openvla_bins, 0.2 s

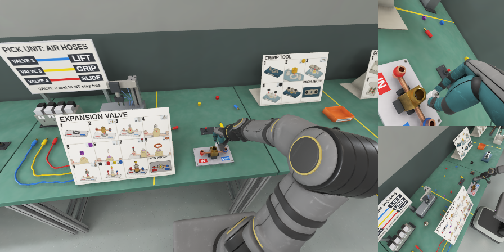R 129 76 744, 1 69 73, -44 -65 62, 5, tips 13 26 105, 13 51 106, 6 37 56. Base. Camera 680, 0 -69 -72

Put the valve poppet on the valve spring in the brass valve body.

127 129 127 128 127 128 0 128 128 128 128 128 128 128 128 128 128 128 128
